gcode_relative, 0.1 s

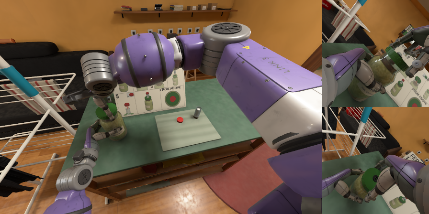R 531 57 176, 0 -1 -100, 94 33 0, 92, tips 15 -7 124, 24 101 126, 7 100 125, -10 40 66. L 528 62 91, 50 -86 -14, -87 -50 0, 90, tips 15 3 125, 21 -102 125, 4 -101 126, -13 -100 122. Base. Head -23 44. Camera 163 -32 492, 66 -27 -70, -38 -92 0

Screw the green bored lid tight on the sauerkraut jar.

T1 G91 G1 X0.0 Y0.0 Z0.0 A0.1 B-0.1 C9.1 S90.4
T1 M100 (thumb) -0.5 2.9 0.0
T1 M100 (index) -0.2 -1.1 0.0
T1 M100 (middle) 0.0 -2.1 0.0
T2 G91 G1 X0.0 Y0.0 Z0.0 A0.0 B0.0 C0.0 S74.8
T2 M100 (middle) -0.4 1.3 0.0
